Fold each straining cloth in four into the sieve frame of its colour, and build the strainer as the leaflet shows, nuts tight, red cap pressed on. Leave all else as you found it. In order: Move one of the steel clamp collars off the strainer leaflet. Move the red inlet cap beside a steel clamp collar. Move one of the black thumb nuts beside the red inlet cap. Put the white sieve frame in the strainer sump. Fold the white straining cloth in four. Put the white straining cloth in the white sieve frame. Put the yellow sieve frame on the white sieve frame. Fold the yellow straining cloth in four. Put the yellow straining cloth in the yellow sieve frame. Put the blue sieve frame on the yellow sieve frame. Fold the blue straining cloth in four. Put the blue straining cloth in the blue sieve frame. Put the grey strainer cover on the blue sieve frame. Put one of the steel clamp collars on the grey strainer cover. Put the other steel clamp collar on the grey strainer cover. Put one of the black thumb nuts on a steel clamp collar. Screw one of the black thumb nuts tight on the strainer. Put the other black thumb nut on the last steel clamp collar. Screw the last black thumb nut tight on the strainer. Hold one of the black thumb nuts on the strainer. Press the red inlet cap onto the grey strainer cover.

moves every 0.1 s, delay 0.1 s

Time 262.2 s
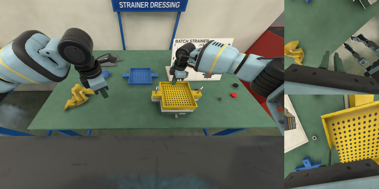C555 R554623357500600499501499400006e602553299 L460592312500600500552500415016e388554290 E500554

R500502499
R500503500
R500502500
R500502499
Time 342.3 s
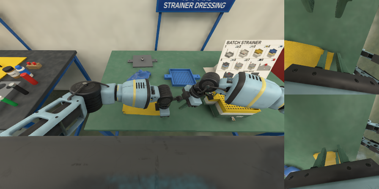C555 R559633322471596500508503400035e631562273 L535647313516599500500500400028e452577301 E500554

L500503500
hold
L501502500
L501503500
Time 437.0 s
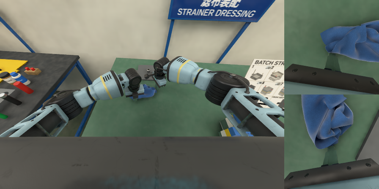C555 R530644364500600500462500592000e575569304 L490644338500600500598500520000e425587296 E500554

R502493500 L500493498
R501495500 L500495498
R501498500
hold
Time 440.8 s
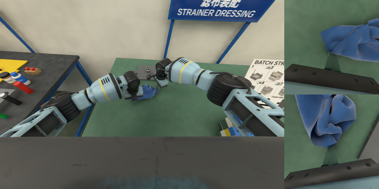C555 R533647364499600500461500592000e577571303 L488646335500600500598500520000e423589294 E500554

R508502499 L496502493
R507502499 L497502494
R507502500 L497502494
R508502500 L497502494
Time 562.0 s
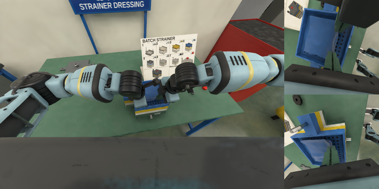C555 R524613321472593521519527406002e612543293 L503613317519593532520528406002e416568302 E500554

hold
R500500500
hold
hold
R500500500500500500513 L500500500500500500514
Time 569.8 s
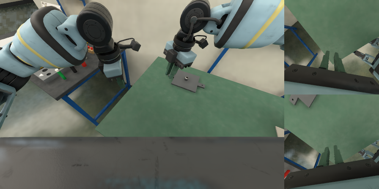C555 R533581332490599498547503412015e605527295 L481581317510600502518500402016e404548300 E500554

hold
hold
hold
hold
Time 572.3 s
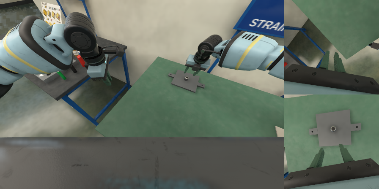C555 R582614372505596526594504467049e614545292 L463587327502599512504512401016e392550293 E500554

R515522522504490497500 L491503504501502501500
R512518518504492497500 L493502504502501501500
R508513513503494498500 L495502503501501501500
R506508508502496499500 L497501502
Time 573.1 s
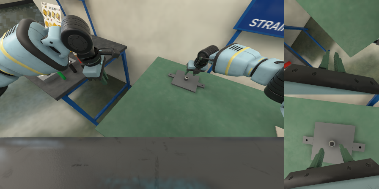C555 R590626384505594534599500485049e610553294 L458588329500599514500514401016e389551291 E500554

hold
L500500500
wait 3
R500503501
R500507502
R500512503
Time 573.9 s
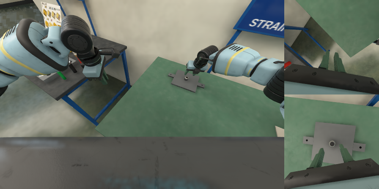C555 R590628384505594534599500485049e609554295 L458588329500599515500515401016e389551291 E500554

R501516505
R501521505
R501522505
R502520504
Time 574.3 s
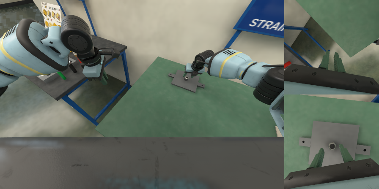C555 R590635386505594534599500485049e606558296 L458588329500599514500514401016e389551291 E500554

R501516503
R501511502
R500508501
hold
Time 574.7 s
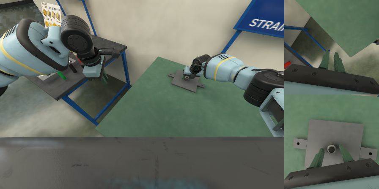C555 R591641387505594534599500485049e602563297 L458588329500599515500515401016e389551291 E500554

hold
hold
R500500500500500500460
R500500500500500500460
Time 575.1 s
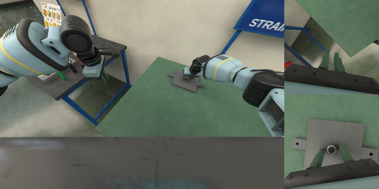C555 R591642387505594534599500485046e601563298 L458588329500599515500515401016e389551291 E500554

R500500500500500500460
R500500500500500500468
hold
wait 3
R500496500
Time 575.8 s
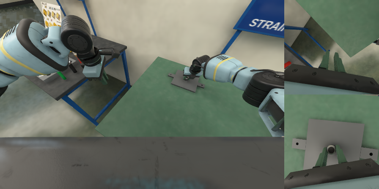C555 R591642387505594534599500485027e601563298 L458588329500599514500514401016e389551291 E500554

R500491500
R500484501
R500480501
R500478500
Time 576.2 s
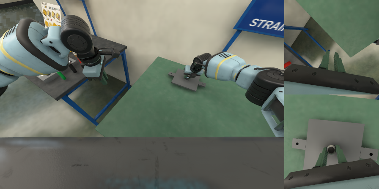C555 R591638387505594534599500485027e603561297 L458588329500599514500514401016e389551291 E500554

R500479500
R500484500
R500488500
hold
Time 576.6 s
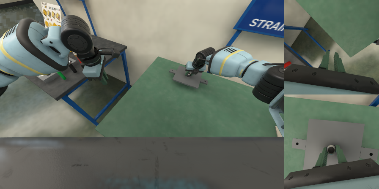C555 R591630387505594534599500485027e605557297 L458588329500599514500514401016e389551291 E500554

R500497500
hold
hold
R497494497
R495489494500499500500e507489498
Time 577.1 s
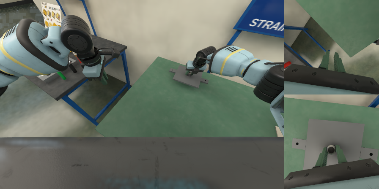C555 R591629387505594534599500485027e605556297 L458588329500599514500514401016e389551291 E500554

R492482490500498500500
R490478487500497500500
R487474485500496500500
R485471483500496500500
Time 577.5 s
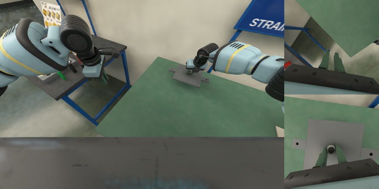C555 R587623383504594534599500488027e610551294 L458588329500599514500514401016e389551291 E500554

R483470482500496500500
R483472481500495500500
R482474480500495500500
R481476479500495500500
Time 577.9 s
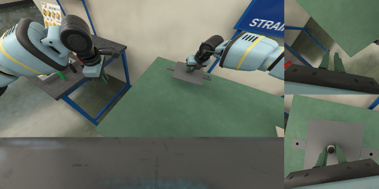C555 R580610375502594534600500495027e617543290 L458588329500599514500514401016e389551291 E500554

R478479478500494500500
R477482477500494500500
R476483476500494500500e504489495
R475484476500493500500e503489496
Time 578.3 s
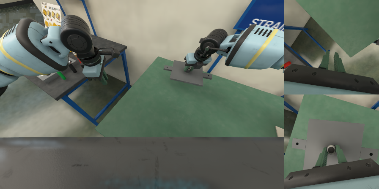C555 R570601365499594535600499503027e619538287 L458588329500599514500514401016e389551291 E500554

R475485475500493500500e502491497
R475487474499493500500e501493498
R475485476500493501500e500491498
R475486475500494501500
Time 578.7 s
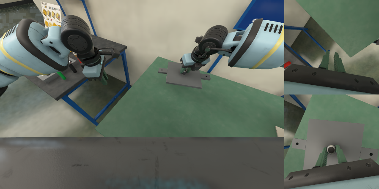C555 R559595354496594534599500514027e620535286 L458588329500599515500515401016e389551291 E500554

R475486475500494500500
R474485475500493500500
R474485475500493500500
R476486475500493500500
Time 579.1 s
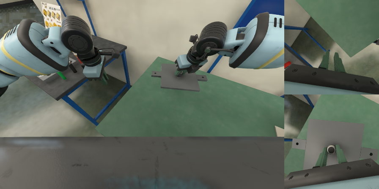C555 R548590344492594533597500524027e619532286 L458589330500599514500514401016e389551291 E500554

R479488478500494500500
R483490483500495500500
R488492488
R492494492500498500500
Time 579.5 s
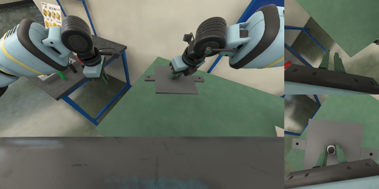C555 R540585335489594533595500532027e617529288 L458589330500599514500514401016e389551291 E500554

hold
hold
R500499500
hold
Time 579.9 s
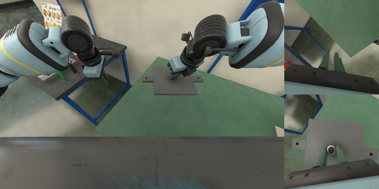C555 R538584334489594533594500533027e616529288 L458589330500599514500514401016e389551291 E500554

hold
B498498498
B495494494
B490490489
B486485484
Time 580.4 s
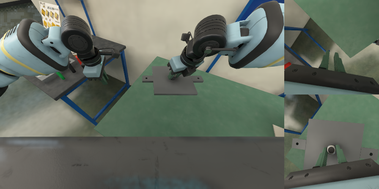C555 R539585334489594532595499533027e616529288 L458589329501599514500514401016e389551291 E500554

B483481480
B480478476
B476476473
B473473470
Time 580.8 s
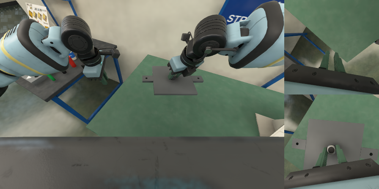C555 R538585334489594532595500533027e614529290 L458589329500599514500514401016e387551291 E500554

L500499498 B471470467
B469467464
B467466462
B466465461
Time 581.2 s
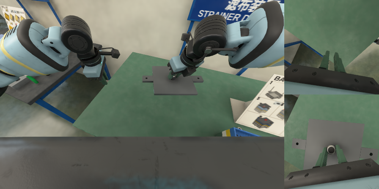C555 R538585334489594532595500533027e616529288 L458589329500599514500514401016e389551291 E500554

B465464460
B464463459
B464463459
B465464460
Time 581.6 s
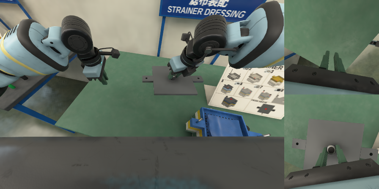C555 R538585334489594533595500533027e616529288 L458589329500599514500514401016e389551291 E500554

B466465461
B467467463
B469468465
B471470468
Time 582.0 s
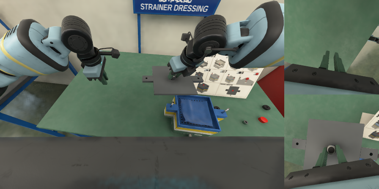C555 R538584334489594533594500533027e616529288 L458589330500599514500514401016e389551291 E500554

B474473470
B477476473
B481480477
B484483482
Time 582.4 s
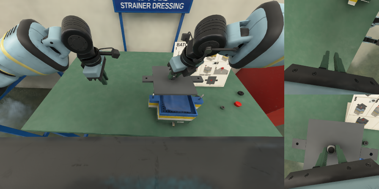C555 R538584334489594533594500533027e616529288 L458589330500599515500515401016e389551291 E500554

B488487486
B491491490
B495495494
hold
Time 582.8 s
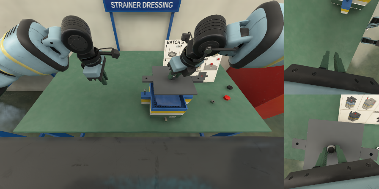C555 R538584334489594533594500533027e615529289 L458589330500599515500515401016e388551291 E500554

hold
hold
hold
hold
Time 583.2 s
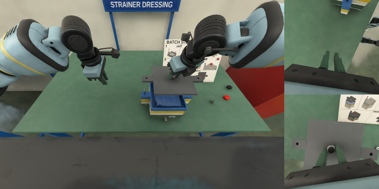C555 R538585334489594532595500533027e616529288 L458589329500599514500514401016e389551291 E500554

R500500498
R499503498
R499505497
R498506495
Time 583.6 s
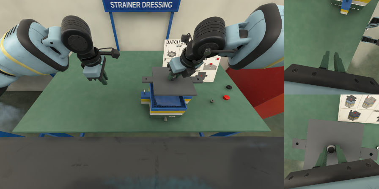C555 R538586333489594532594500533027e616530288 L458589329500599514500514401016e389551291 E500554

R498508494501499501500
R498510493
R498511494
R498510494
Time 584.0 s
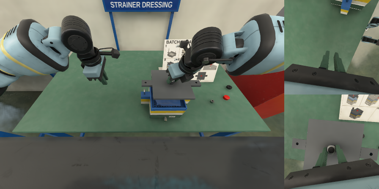C555 R537591331488594533594500533027e617532288 L458589330500599514500514401016e389551291 E500554

R499509497
R499507498
R500505499
R500503500
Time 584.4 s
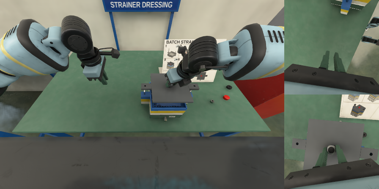C555 R537595330488594533594500534027e616534289 L458589329500599514500514401016e389551291 E500554

hold
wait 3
R499499499
hold
R500500500
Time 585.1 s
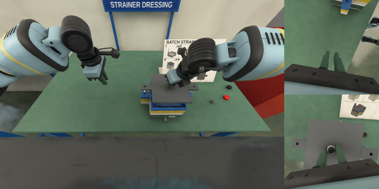C555 R537595330488594533594500533027e616534289 L458589330500599514500514401016e389551291 E500554

R500500500499500501500
hold
R499499500500500500500
hold
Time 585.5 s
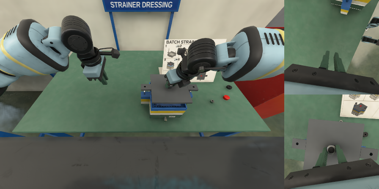C555 R537596330487594532594501534027e616535289 L458589329500599514500514401016e389551291 E500554

hold
hold
R500500499
R500501499
R500502500
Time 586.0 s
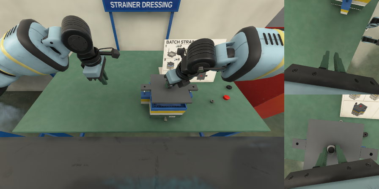C555 R536596330488594532594501534027e616535289 L458589330500599514500514401016e389551291 E500554

R500502500
R500502500
R500501500
R500501500
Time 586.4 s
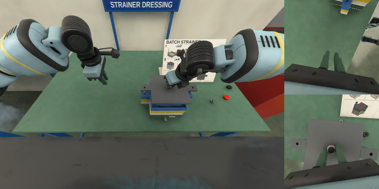C555 R536598330488594532594501534027e616536289 L458589329500599514500514401016e389551291 E500554

R500502499
R500502499
R500501500
R500501500
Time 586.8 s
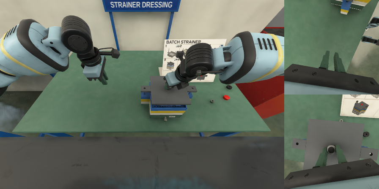C555 R536599330488594532594501534027e616536289 L458589329500599514500514401016e389551291 E500554

R500502500
R500502499
R500502500
R500502500
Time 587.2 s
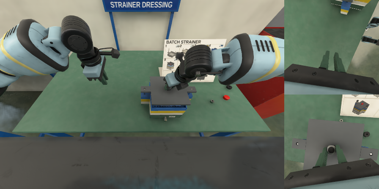C555 R537600330488594532594501534027e616537290 L458589329500599514500514401016e389551291 E500554

R500501500
R500501499e499497500
R500502499
R500502500
